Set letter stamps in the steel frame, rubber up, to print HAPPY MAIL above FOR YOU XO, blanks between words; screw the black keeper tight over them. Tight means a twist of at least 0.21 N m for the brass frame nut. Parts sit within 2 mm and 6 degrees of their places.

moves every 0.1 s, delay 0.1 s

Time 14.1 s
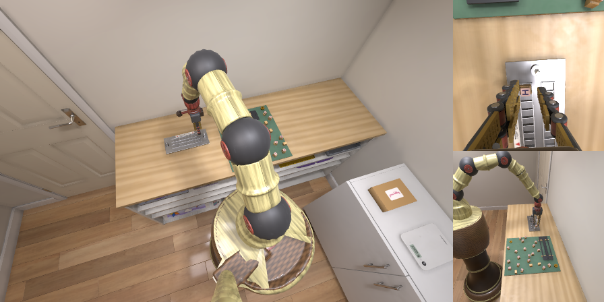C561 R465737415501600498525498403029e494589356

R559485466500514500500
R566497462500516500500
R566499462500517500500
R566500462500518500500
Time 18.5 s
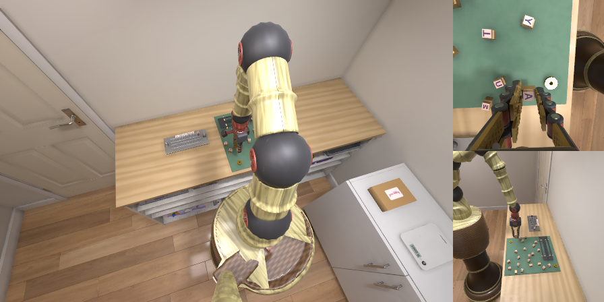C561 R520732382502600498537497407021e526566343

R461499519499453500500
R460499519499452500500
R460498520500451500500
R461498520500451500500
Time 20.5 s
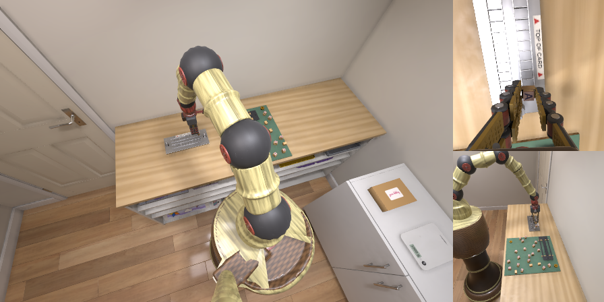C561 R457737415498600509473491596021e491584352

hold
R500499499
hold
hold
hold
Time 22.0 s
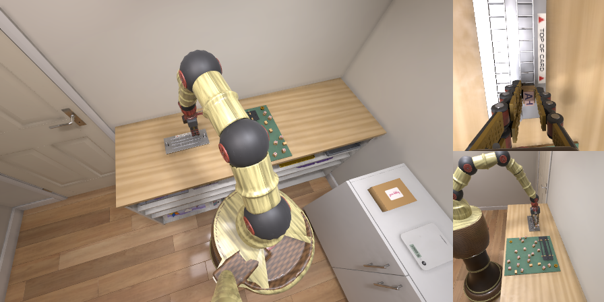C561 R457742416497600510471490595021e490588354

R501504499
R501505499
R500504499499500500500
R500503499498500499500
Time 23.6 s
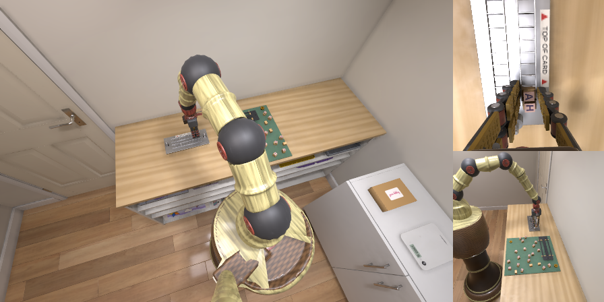C561 R457746416499600503471497596029e489593357

R500489500
R502478500
R512466502500501500500
R527464502
R546472506499502500500
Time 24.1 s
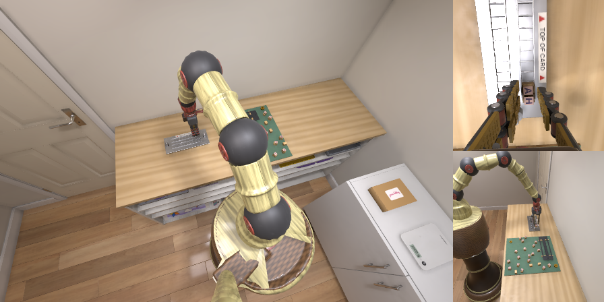C561 R459739416499600503471497596029e491588355

R561485509499503500500
R570496510499504500500
R571499511499504499500
R570499510499504499500
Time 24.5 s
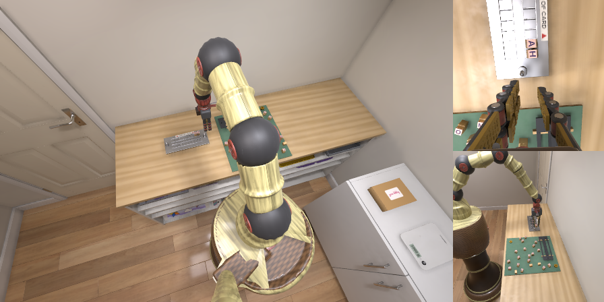C561 R480732420499600502475497597029e504581356

R568499509499504499500
R562503508499504499500
R552508507499504499500
R534516504500503499500
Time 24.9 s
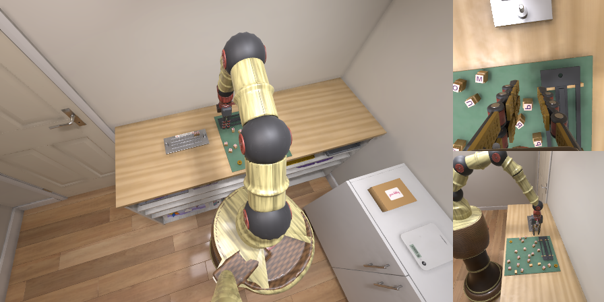C561 R507733424499600501480499598029e519580359

R518520501500503499500
R505517499
R501511499
R500505498
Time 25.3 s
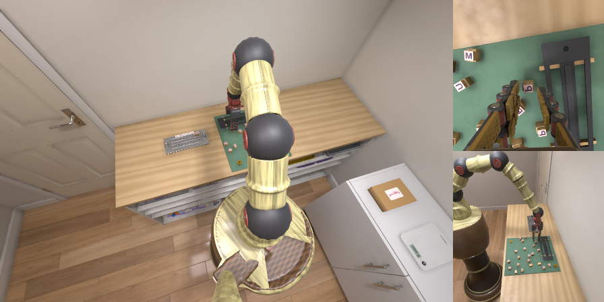C561 R516740425499600500484500599029e523586363

hold
hold
R500498499
hold
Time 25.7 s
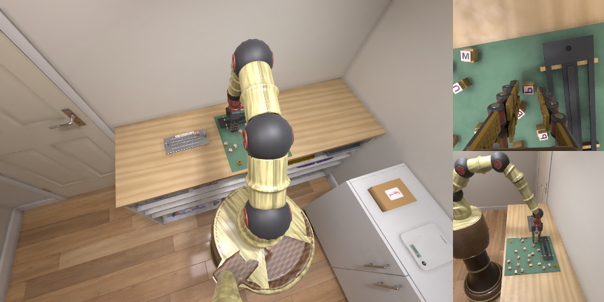C561 R516742425500600500484500599029e524587364

hold
hold
R499498498
hold
hold
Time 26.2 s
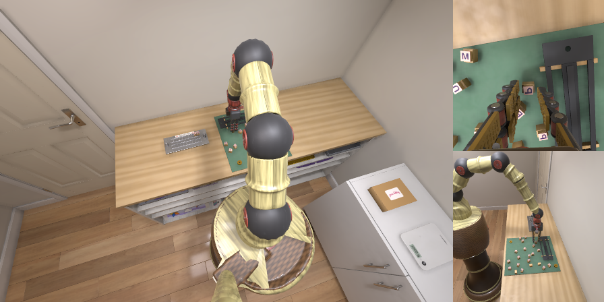C561 R516742425500600500484500599029e524587364

R499498499
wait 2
R500499498
R500501498500500499500
R500505498
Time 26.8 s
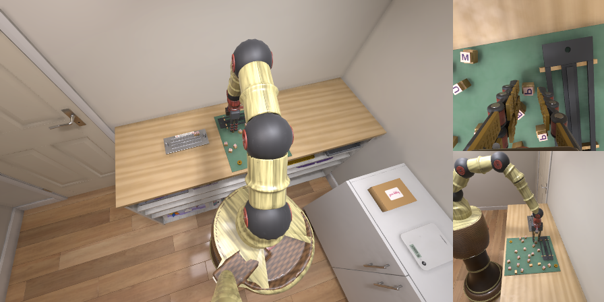C561 R516742425500600500484500599029e523587364

R499507499
R499508499
R500508499501500500489
R500506498
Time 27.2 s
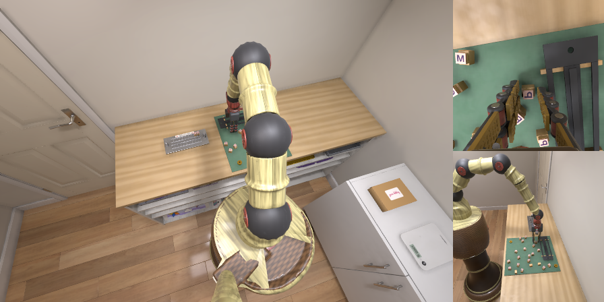C561 R516746425501600500484500599029e523590365

R500503498
hold
hold
hold
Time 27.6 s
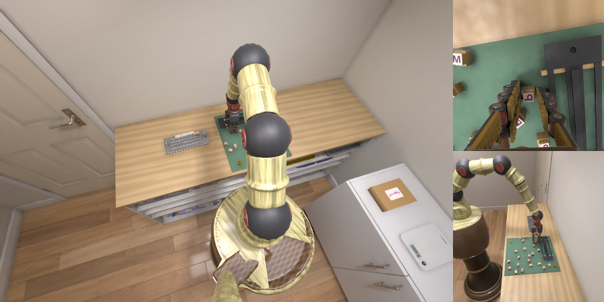C561 R516747425501600500484500599023e523591365

hold
hold
R500498499500500500495
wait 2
R500488498
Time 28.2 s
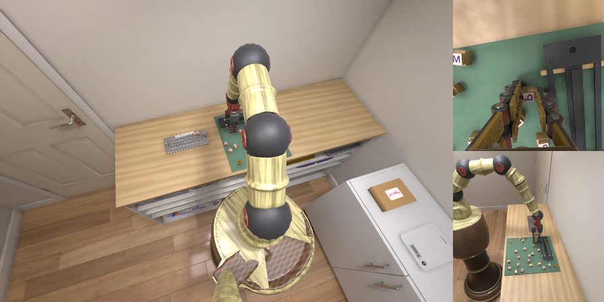C561 R516747425500600500484500599021e523591366

R498477498
R489464497501499500500
R475461494501498500500
R455470491501497500500
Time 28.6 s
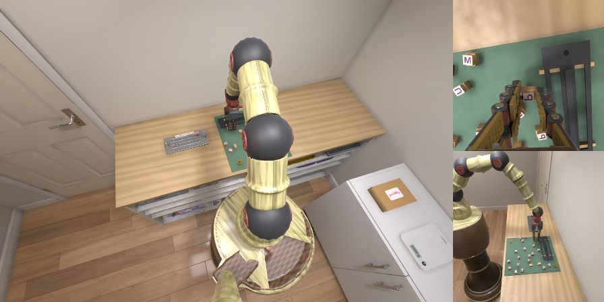C561 R513738424500600501483499599021e522586362

R439484488501497501500
R430496486502497501500
R429498487503497501500
R430498487503497501500
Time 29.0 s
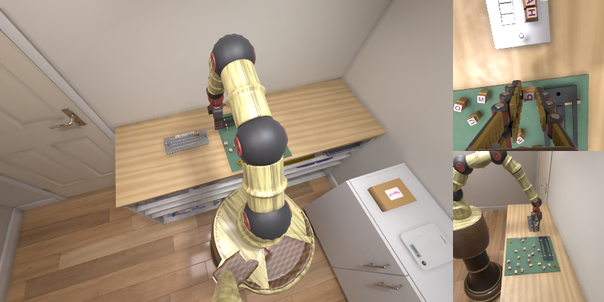C561 R489732421500600504479496598021e510580357

R431498486502497502500
R437500487502497502500
R445503489502497502500
R458508492502497502500
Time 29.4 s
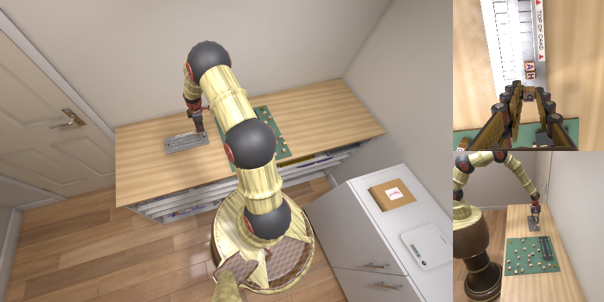C561 R463732416499600507475493597021e496581352

R471512494502498502500
R485512497
R495510498501499501500
R500505499
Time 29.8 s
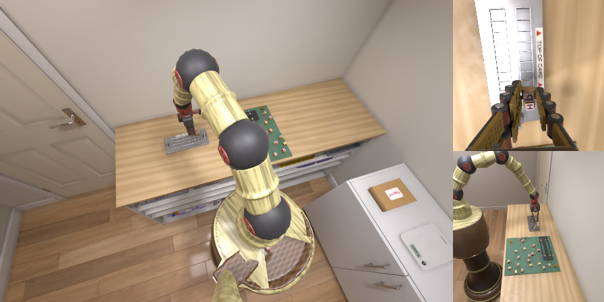C561 R453737414498600509473491596021e488585351

hold
hold
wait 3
R502498500
Re496503508
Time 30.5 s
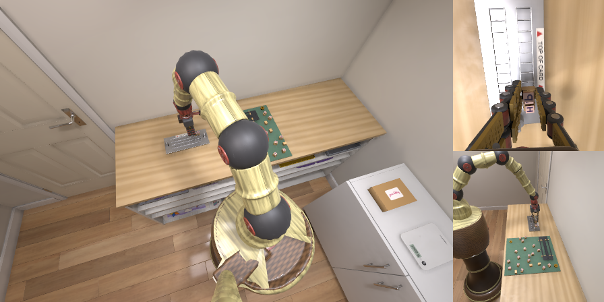C561 R452738414497600510472490596021e488587351

R502498500
hold
hold
hold
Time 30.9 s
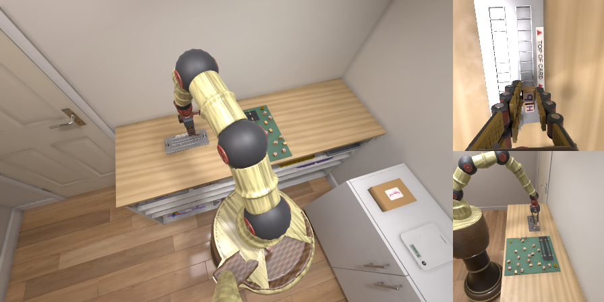C561 R453738414497600509472490596021e488586352

R500499499
R500501499500501500500
R501502499
R501503499
R501504499
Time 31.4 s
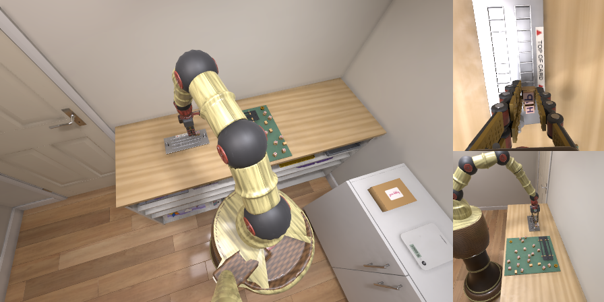C561 R453739414498600509473490596021e487587352

R501505499
R501505499
R501505499
R501505499
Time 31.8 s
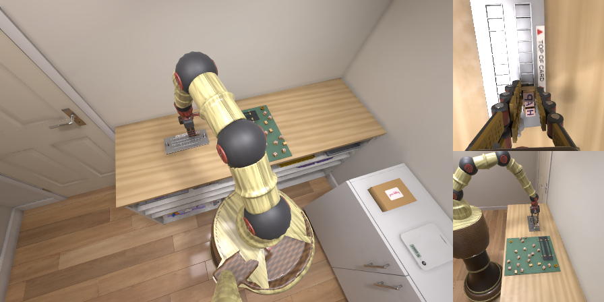C561 R453742414497600509473490596021e487588353

R501504499
R501504499
R501504499
R501504500499500500500
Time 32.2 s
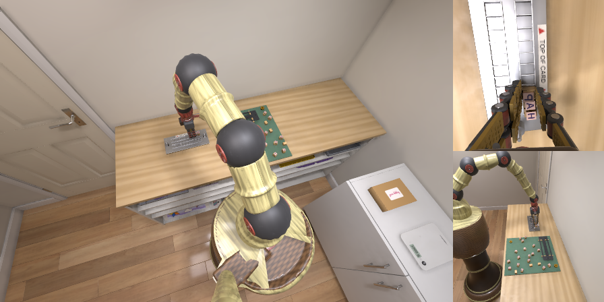C561 R453745414498600509473490596021e487590354

R500502500498500500500
R500502500497500499500
R500501501496500499500
R500501500496500499500
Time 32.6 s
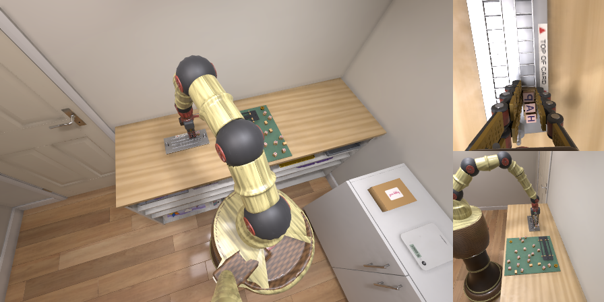C561 R452746414498600506473493596021e486592355

hold
R501500500499500500510
R501500500500500500507
hold
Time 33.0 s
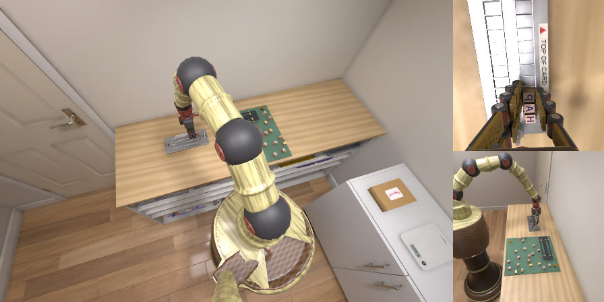C561 R452746415499600502473498596021e486594357

hold
hold
hold
hold
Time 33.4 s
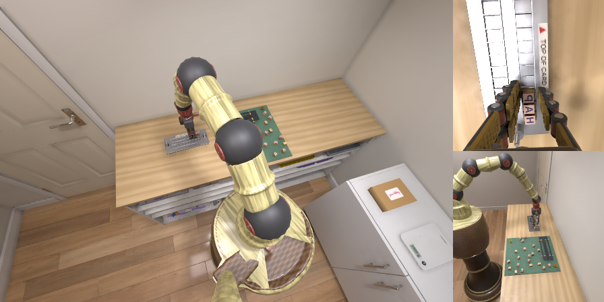C561 R452747415500600503473497596029e486595356

hold
hold
hold
R500489499
R502478499
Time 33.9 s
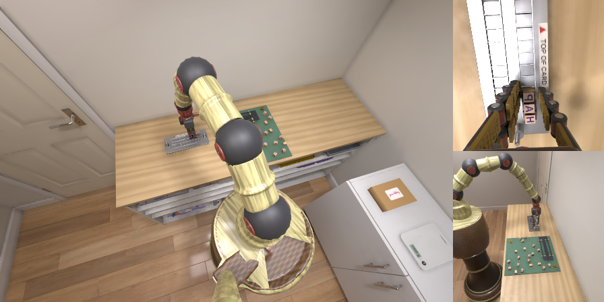C561 R452747415499600503473497596029e486594356

R511465502
R526463504
R545470510500499500500
R560485513499499500500
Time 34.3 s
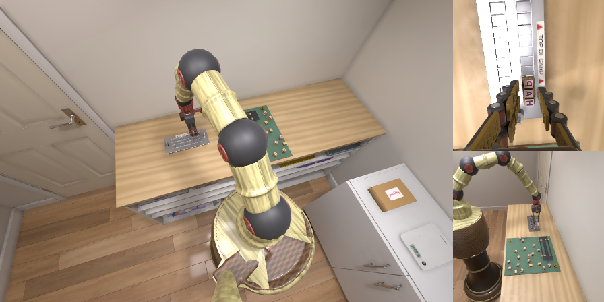C561 R457736416499600503473497596029e491586354

R569496516
R570498518499499500500
R570499516499499499500
R569498515499499499500
